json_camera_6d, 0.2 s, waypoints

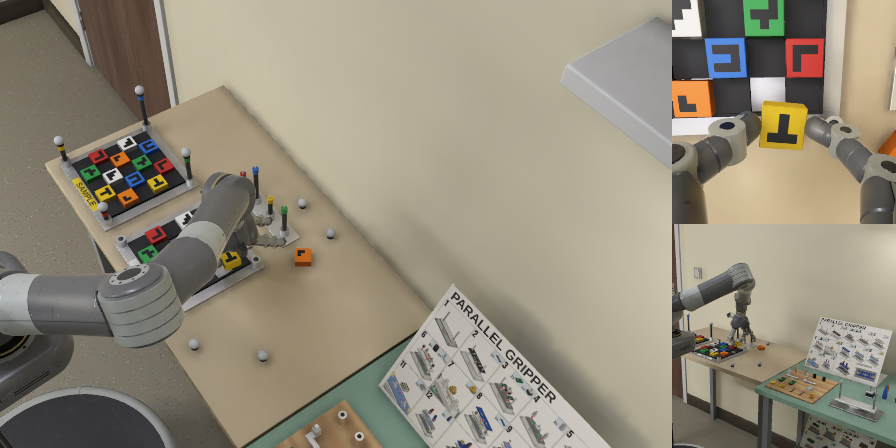R -237 68 1690, -12 43 89, 84 -44 32, 36, tips 0 -31 176, 30 114 166, 0 28 178, -30 115 166. Base. Camera 1476, 5 -61 -79
{"arm": {"position": [-0.237, 0.068, 1.690], "rotation": [-0.531, -0.789, 0.309, 0.839, -0.438, 0.323], "gripper": 0.036, "thumb": [0.000, -0.031, 0.176], "index": [0.030, 0.114, 0.166], "middle": [0.000, 0.028, 0.178], "ring": [-0.030, 0.115, 0.166]}, "base": [0.000, 0.000, 0.000]}

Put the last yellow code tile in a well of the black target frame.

{"arm": {"position": [-0.256, 0.068, 1.701], "rotation": [-0.623, -0.736, 0.263, 0.769, -0.515, 0.379], "gripper": 0.021, "thumb": [0.000, -0.030, 0.176], "index": [0.030, 0.119, 0.161], "middle": [0.000, 0.024, 0.177], "ring": [-0.030, 0.119, 0.161]}, "base": [0.000, 0.000, 0.000]}
